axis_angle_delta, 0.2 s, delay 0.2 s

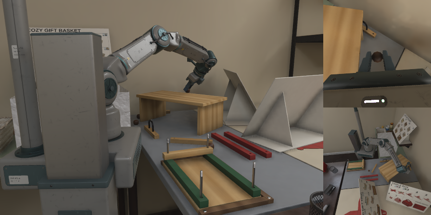R 690 -357 170, 55 43 -72, 76 -61 21, 27. Base. Camera -739 -210 350, 98 0 -20, 0 -100 -2

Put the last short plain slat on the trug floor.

position: -7.6 2.9 3.4; rotation: 0.42 0.06 -0.91 3.5; gripper: 0.0
base: 0.0 0.0 0.0
